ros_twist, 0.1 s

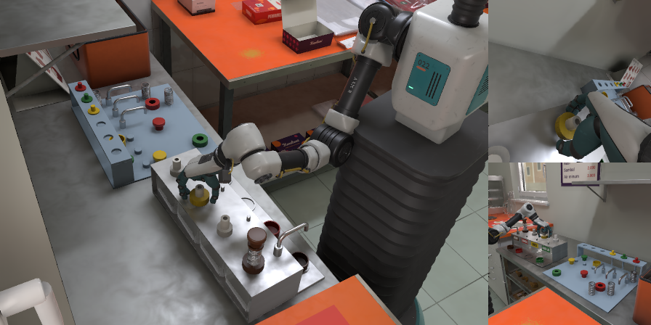R 532 -272 931, 0 1 -100, 54 -84 -1, 56, tips 15 12 125, 24 83 126, 6 82 125, -10 41 62, -22 39 56. Base. Camera 1085 408 1834, -54 -52 -67, -74 67 7

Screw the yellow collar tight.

twist: {linear: {x: 0.000, y: 0.000, z: 0.000}, angular: {x: 0.00, y: 0.00, z: 0.00}}
gripper: {position: 0.056}
thumb: {thumb_x: 0.000, thumb_y: 0.000, thumb_z: 0.000}
index: {index_x: 0.000, index_y: 0.000, index_z: 0.000}
middle: {middle_x: 0.000, middle_y: 0.000, middle_z: 0.000}
ring: {ring_x: 0.000, ring_y: -0.001, ring_z: 0.016}
little: {little_x: 0.000, little_y: 0.000, little_z: 0.000}
cmd_vel: {linear: {x: 0.000, y: 0.000}, angular: {z: 0.00}}
